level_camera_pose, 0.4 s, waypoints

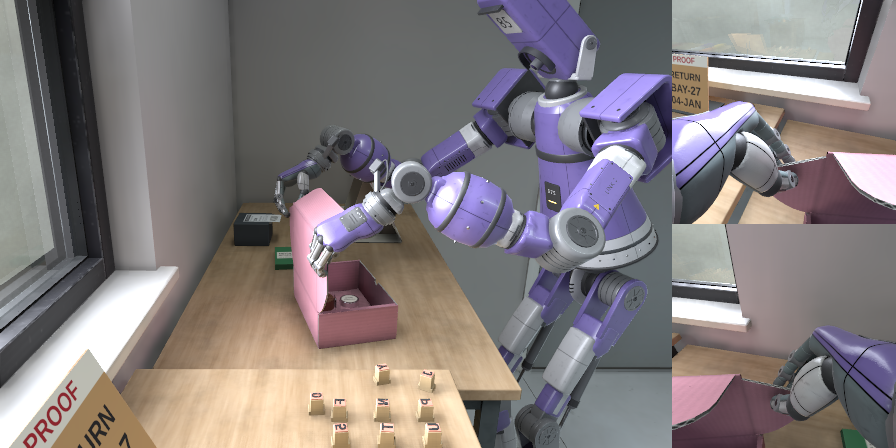R -105 358 1198, -3 86 -51, -100 1 7, 6, tips 15 35 124, 21 57 125, 4 55 126, -13 59 122. L -19 358 884, -30 86 42, 81 0 58, 6, tips 15 -34 125, 21 -54 126, 4 -55 126, -13 -58 122. Base. Camera 569, 1 31 95, 100 -2 0
R474589549497586449400501507006t500500500i500500500m500500500r500500500 L495589471470586542581500558006t500500500i500500500m500500500r500500500 B500500500

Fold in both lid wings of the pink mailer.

R474590549497586449400500506000t500505498i500493499m500495499r500499500 L495590471471586542582500558000t503470488i499514493m500507496r501504498
